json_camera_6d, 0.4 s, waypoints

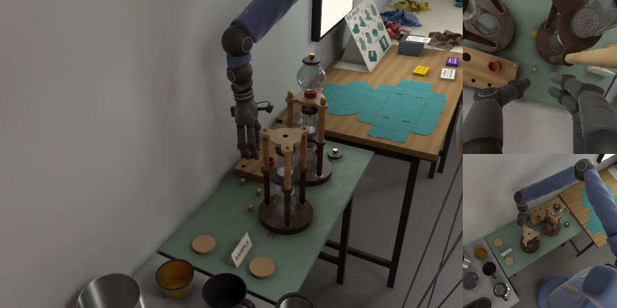R 72 -14 1420, 18 86 48, -28 51 -81, 34, tips 0 -29 176, 15 27 178, -15 28 178. Base. Camera 946, -7 -82 -56
{"arm": {"position": [0.072, -0.014, 1.420], "rotation": [0.943, -0.013, -0.334, -0.281, 0.508, -0.814], "gripper": 0.034, "thumb": [0.000, -0.029, 0.176], "index": [0.015, 0.027, 0.178], "middle": [-0.015, 0.028, 0.178]}, "base": [0.000, 0.000, 0.000]}

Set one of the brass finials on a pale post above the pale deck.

{"arm": {"position": [0.089, 0.088, 1.505], "rotation": [0.941, -0.004, -0.338, -0.288, 0.513, -0.809], "gripper": 0.035, "thumb": [0.000, -0.029, 0.176], "index": [0.015, 0.028, 0.178], "middle": [-0.015, 0.028, 0.178]}, "base": [0.000, 0.000, 0.000]}
